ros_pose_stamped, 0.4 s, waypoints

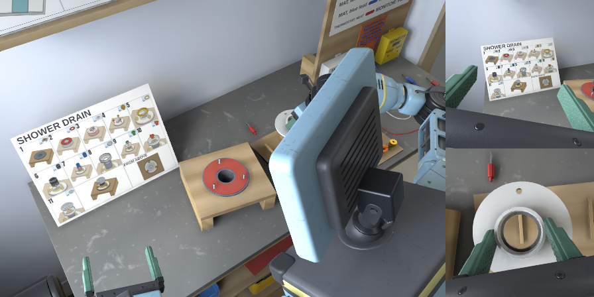R 543 -346 975, 42 -1 -91, -2 -100 0, 64. L 414 373 1180, 93 -36 -7, -36 -88 -29, 110. Base. Camera 18 448 1910, 49 -43 -76, -67 -74 -1
right_pose: {position: {x: 0.5428, y: -0.3462, z: 0.9748}, orientation: {x: 0.976, y: -0.012, z: 0.216, w: 0.001}}
right_gripper: {position: 0.0643}
left_pose: {position: {x: 0.4141, y: 0.3727, z: 1.1802}, orientation: {x: 0.691, y: -0.239, z: 0.681, w: 0.024}}
left_gripper: {position: 0.1100}
base: {forward: 0.0000, left: 0.0000, turn_left: 0.000}

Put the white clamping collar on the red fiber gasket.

right_pose: {position: {x: 0.5512, y: -0.2040, z: 1.0074}, orientation: {x: 0.975, y: -0.051, z: 0.217, w: 0.012}}
right_gripper: {position: 0.0545}
left_pose: {position: {x: 0.4140, y: 0.3729, z: 1.1801}, orientation: {x: 0.691, y: -0.239, z: 0.682, w: 0.024}}
base: {forward: 0.0000, left: -0.0001, turn_left: 0.000}
